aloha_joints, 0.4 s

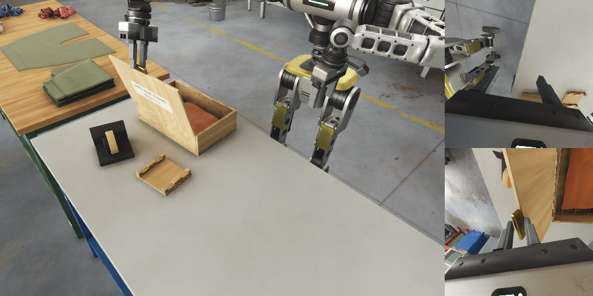R joints 89 34 -69 48 82 -81 -79, 663 -290 317, 37 19 -91, -93 0 -38, 23. L joints 88 57 -84 127 -86 89 -27, 341 180 244, -2 -9 -100, 99 -12 -1, 79. Torso joints 484. Base. Camera 1175 526 780, -56 -51 -66, -67 74 0
[1.533, 1.001, -1.473, 2.223, -1.501, 1.557, -0.464, 0.71, 1.551, 0.586, -1.200, 0.839, 1.424, -1.406, -1.385, 0.21, 0.484, 0.000, 0.000, 0.000]

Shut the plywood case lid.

[1.533, 1.000, -1.474, 2.221, -1.501, 1.557, -0.465, 0.71, 1.546, 0.586, -1.200, 0.838, 1.423, -1.402, -1.385, 0.18, 0.484, 0.000, 0.000, 0.000]
